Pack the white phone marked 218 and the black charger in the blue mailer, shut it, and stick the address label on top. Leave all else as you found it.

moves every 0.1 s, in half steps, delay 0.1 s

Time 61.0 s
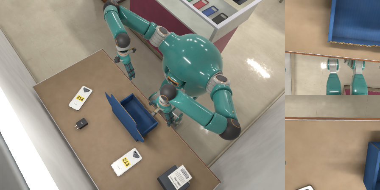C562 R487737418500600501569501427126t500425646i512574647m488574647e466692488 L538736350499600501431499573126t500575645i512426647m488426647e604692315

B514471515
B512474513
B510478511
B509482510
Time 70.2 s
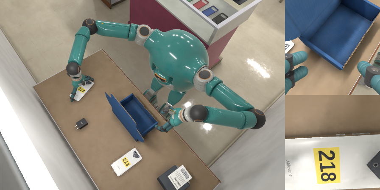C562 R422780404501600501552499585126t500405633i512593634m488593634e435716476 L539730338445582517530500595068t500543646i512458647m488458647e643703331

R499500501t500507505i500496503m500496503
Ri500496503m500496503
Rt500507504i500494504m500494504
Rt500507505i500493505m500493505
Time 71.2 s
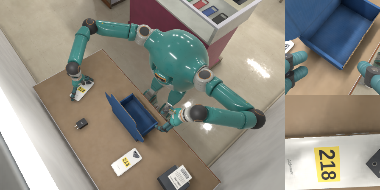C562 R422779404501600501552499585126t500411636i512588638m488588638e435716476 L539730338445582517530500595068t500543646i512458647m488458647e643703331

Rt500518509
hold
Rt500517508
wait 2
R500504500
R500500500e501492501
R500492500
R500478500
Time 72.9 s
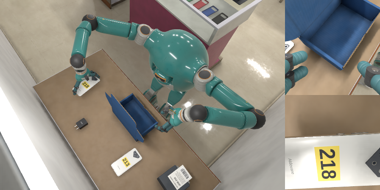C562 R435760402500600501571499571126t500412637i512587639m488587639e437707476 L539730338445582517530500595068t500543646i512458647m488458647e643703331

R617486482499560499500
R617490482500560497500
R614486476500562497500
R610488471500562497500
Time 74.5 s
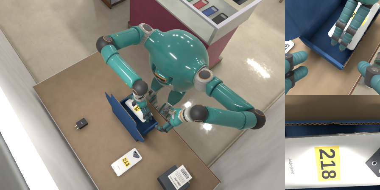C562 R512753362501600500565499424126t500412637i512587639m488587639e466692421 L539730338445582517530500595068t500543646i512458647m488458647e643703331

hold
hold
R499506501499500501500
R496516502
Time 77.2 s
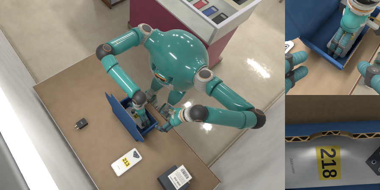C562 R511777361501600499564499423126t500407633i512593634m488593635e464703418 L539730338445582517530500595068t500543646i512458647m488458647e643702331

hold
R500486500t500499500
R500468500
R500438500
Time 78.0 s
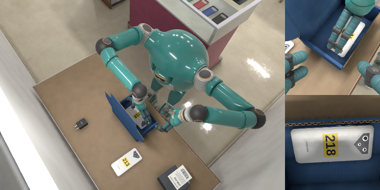C562 R510758362501600498565498424126t500405632i512593634m488594634e464696421 L539730338445582517530500595068t500543646i512458647m488458647e643702331

R440458540497474500500t500514510m500488508
R416484556496464499500t500512508i500487508m500489507
R400498566494458500500t500511505i500488506m500488507e428516597
R394504572494456500500t500511503i500489504m500489505e436518604
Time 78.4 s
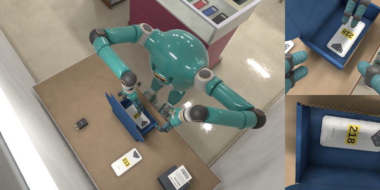C562 R496750371502600495580495440126t500420643i512579643m488582642e455692433 L539730338445582517530500595068t500543646i512458647m488458647e643702331

R396504570493456502500t500509502i500490502m500489504e446520607
R396504570493454502500t500504501i500488501m500490502e454524610
R396506567493454502500t500501500i500487500m500486501e466526606
R401504550492456503500t500502500i500488500m500488500e479522586
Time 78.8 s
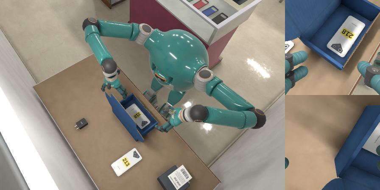C562 R473751386504599491595493470119t500430646i512565647m488569647e442697457 L539730338445582517530500595068t500543646i512458647m488458647e643702331

R405508530493454505500t500508500i500488500m500489500e486524560
R409508502493454505500t500510500i500495500m500489500e491520527
R417512473493456505500t500510500i500495500m500495500e494520495
R425512443492454506500t500509500i500497500m500496500e497522459
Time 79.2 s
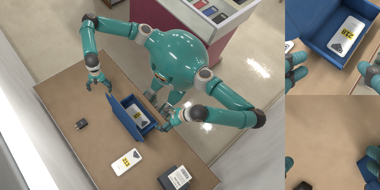C562 R453752390507599487600494504098t500438646i512553647m488554647e438702471 L539730338445582517530500595068t500543646i512458647m488458647e643702331

R428514419492454506500t500509500m500497500e501524431
R433516404492454506500t500499500i500498500e508522413
R436516398490456508500t500504500i500493500m500492500e518524403
R440514402490460508500i500499500m500499500e525522401
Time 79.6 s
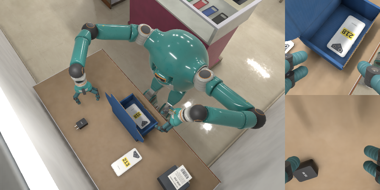C562 R438755372509598483593498538088t500445646i512550647m488550647e439707458 L539730338445582517530500595068t500543646i512458647m488458647e643702331

R446512411490464508500i500498500m500498500e534518403
R460510428492470506500i500503500m500503500
R472508450493478505500m500502500
R483506471496488504500
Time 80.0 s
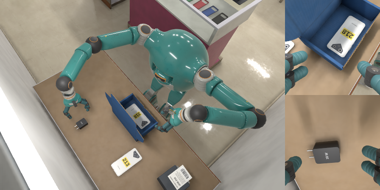C562 R427758355511597480580503559083t500448646i512548647m488549647e446711437 L539730338445582517530500595068t500543646i512458647m488458647e643702331

hold
hold
hold
R504506496t500502500i500499500
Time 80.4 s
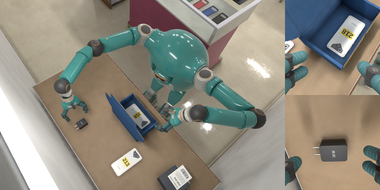C562 R426758352510597479578506562084t500449646i512550647m488550647e448712433 L539730338445582517530500595068t500543646i512458647m488458647e643702331

R507516490t500506500i500496500m500497500
R510532482t500502500i500498500m500498500
R513542477t500505500i500496500m500496500
R513546477t500499500i500501500m500500499
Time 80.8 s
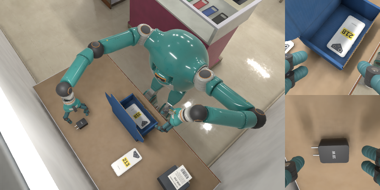C562 R427763349510597479578506562078t500452646i512548647m488548647e449714431 L539730338445582517530500595068t500543646i512458647m488458647e643702331

R510544482i500501500m500501500
R508536488m500501500
R505530491
R503522494
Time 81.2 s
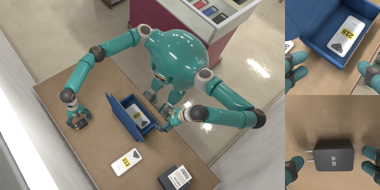C562 R430772346510597479578506562079t500452646i512548647m488548647e450719428 L539730338445582517530500595068t500543646i512458647m488458647e643702331

R501512496
hold
R500502500
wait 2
R501500501t500505499i500495500m500495500
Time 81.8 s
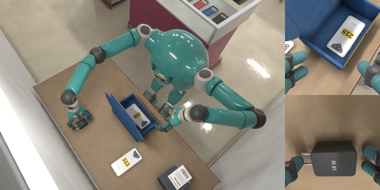C562 R430774345510597479578506562079t500451646i512548647m488548647e451721427 L539730338445582517530500595068t500543646i512458647m488458647e643702331

R501498501
R501498501i500495500m500495500
R503496503t500502500i500495500m500495500
Rt500505500i500495500m500495500
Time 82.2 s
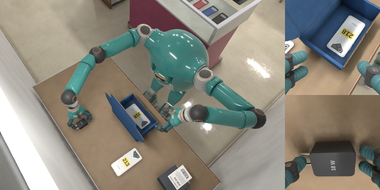C562 R430774345510597479578506562071t500456645i512544647m488544647e451721428 L539730338445582517530500595068t500543646i512458647m488458647e643702331

Ri500495500m500495500
Rt500505500i500495500m500495500
Rt500505500i500495500m500495500
Rt500505500i500495500m500495500
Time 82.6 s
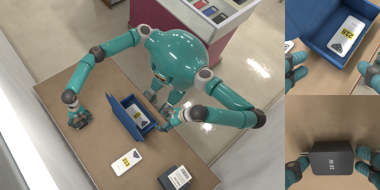C562 R430773346510597479578506562061t500460645i512538647m488538647e450721428 L539730338445582517530500595068t500543646i512458647m488458647e643702331

Rt500505500i500495500m500495500
Rt500505500i500495500m500495500
Rt500502500i500498500m500498500
Rt500507499i500495499m500495499
Rt500513497i500491498m500491498
Rt500514497i500490498m500490498
Rt500514497i500489498m500489498
hold
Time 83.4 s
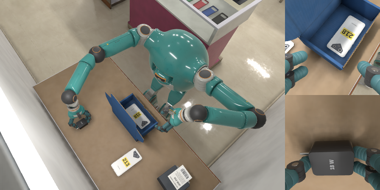C562 R430773346510597479578506562051t500465645i512533646m488534647e450721428 L539730338445582517530500595068t500543646i512458647m488458647e643702331

hold
R500498500
R500494500
R500484500
R499472501
R499454501501500499500
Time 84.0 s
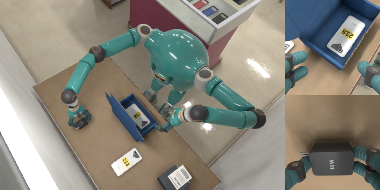C562 R430771346510597479578506562051t500465645i512533646m488534647e450720428 L539730338445582517530500595068t500543646i512458647m488458647e643702331

R500438506
R507434519500506500500e488458522
R510438536503514500500
R517452559503522500500
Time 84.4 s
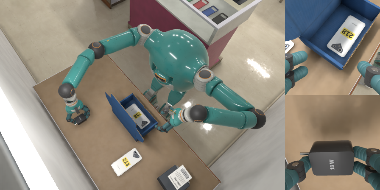C562 R431759349509597479580505559051t500465645i512533646m488534647e450713430 L539731338445582517530500595068t500543646i512458647m488458647e643702331

R528466577503530500500
R537480593506536500500e460476604
R545488600507540498500e472474602
R556488599504544498500e481472601
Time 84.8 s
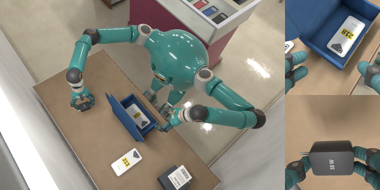C562 R437752366504598481592504539051t500465645i512533646m488534647e442707448 L539730338445582517530500595068t500543646i512458647m488458647e643702331

R565488592504546498500e490476585
R575480581504544498500e499472567
R583484570504544498500e504476544
R589482545501544499500e507476519
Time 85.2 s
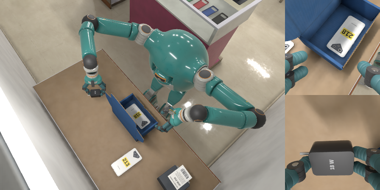C562 R452749386497598483600504506051t500465645i512533646m488534647e439701467 L539730338445582517530500595068t500543646i512458647m488458647e643702331

R590486520501544499500e511472488
R589492494503544500500
R586498470503544500500
R582506445500544500500
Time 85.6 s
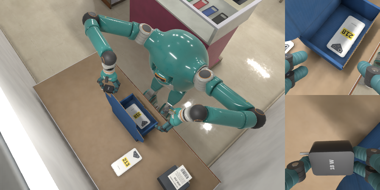C562 R470747389491599486596505473051t500465645i512533646m488534647e441695466 L539730338445582517530500595068t500543646i512458647m488458647e643702331

R579512428497544500500e539480395
R578514414497546500500
R576514410496546502500
R572516412496542502500
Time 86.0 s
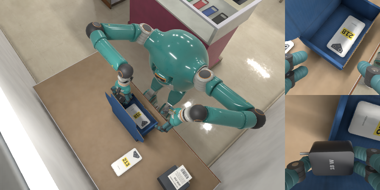C562 R487749373485598488582506443051t500465645i512533646m488534647e450691443 L539730338445582517530500595068t500543646i512458647m488458647e643702331

R566516422496538502500e571498407
R550512442496528502500e559494435
R531506463496518502500e538498461
R513502482
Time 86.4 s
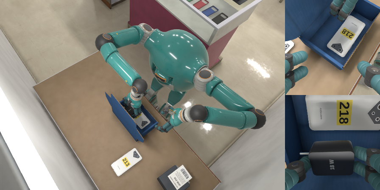C562 R500752358480598490565506424051t500465645i512533646m488534647e464691423 L539730338445582517530500595068t500543646i512458647m488458647e643702331

hold
hold
hold
R499506499
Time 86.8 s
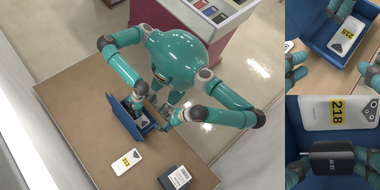C562 R501752357480597490563505423051t500465645i512533646m488534647e466691421 L539730338445582517530500595068t500543646i512458647m488458647e643702331

R496518496
R490534491499502501500
R485546489
R484554488
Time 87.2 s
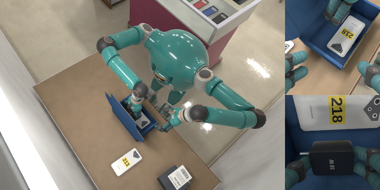C562 R499757356480597490563505422051t500465645i512533646m488534647e466693420 L539730338445582517530500595068t500543646i512458647m488458647e643702331

R484556488
R488548489
R493538493e500514494
R496528496499500501500
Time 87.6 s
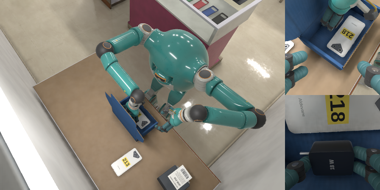C562 R496769353480597490563505422051t500465645i512533646m488534647e464700418 L539730338445582517530500595068t500543646i512458647m488458647e643702331

R499520499
R500512500
R500508500
R499504499
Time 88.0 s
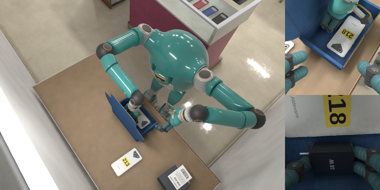C562 R496773353479597489563505422051t500465645i512533646m488534647e464701418 L539730338445582517530500595068t500543646i512458647m488458647e643703331

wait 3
Rt500507499i500495499m500495499
Rt500501500i500499500m500499500
Rt500498500i500502500m500502500
Rt500497500i500503500m500503500
Rt500497500i500504500m500504500
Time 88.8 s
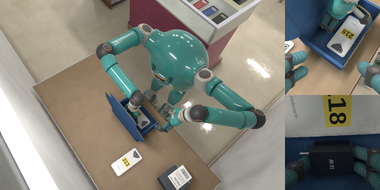C562 R496773353479597489563505422055t500463645i512535647m488535647e464702418 L539730338445582517530500595068t500543646i512458647m488458647e643703331

Rt500495500i500506500m500506500
hold
Rm500503500
hold
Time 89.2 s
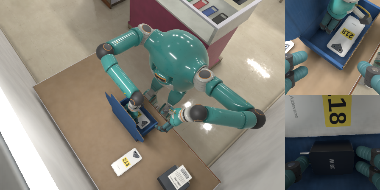C562 R496773353479597489563505422065t500458645i512541647m488541647e464702418 L539730338445582517530500595068t500543646i512458647m488458647e643703331

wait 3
R503488503
R507474507
R512450511
R518430513
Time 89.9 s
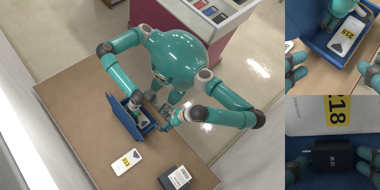C562 R497770353479597489563505422066t500458645i512541647m488541647e464700418 L539730338445582517530500595068t500543646i512458647m488458647e643703331

R518418513
R516420512e513456512
R510438509e512462511
R506460505
